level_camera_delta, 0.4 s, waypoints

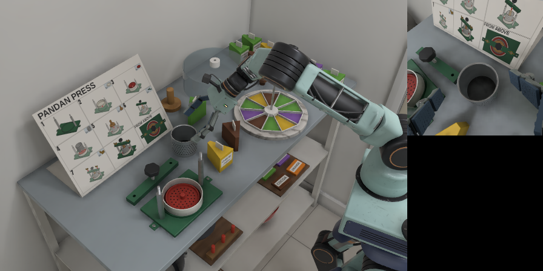R -43 986 1074, -68 72 -15, -21 0 98, 125. Base. Camera 1941, 0 69 72, 100 0 0

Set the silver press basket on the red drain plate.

R483540499502501499500 B500500500
